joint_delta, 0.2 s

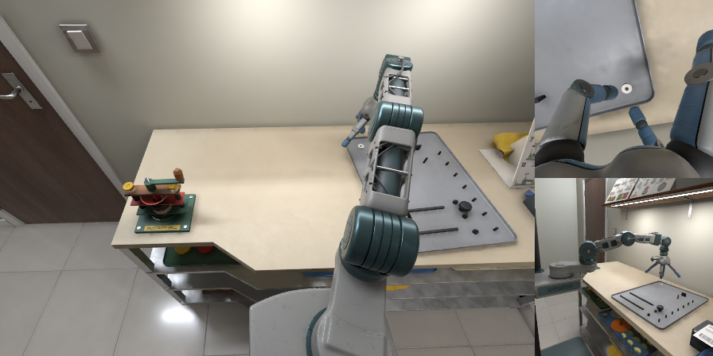R joints 21 -1 65 35 4 79 -54, 726 -257 83, 2 -2 -100, 86 51 1, 32, tips 0 -26 157, 124 0 138, 0 25 157, -124 0 138. Torso joints 587. Base. Head -3 52. Camera 15 159 733, 62 -3 -78, -5 -100 0

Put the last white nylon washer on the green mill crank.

R505489522487510489417500t500500500i500500500m500501500r500500500 B500500500 E500500
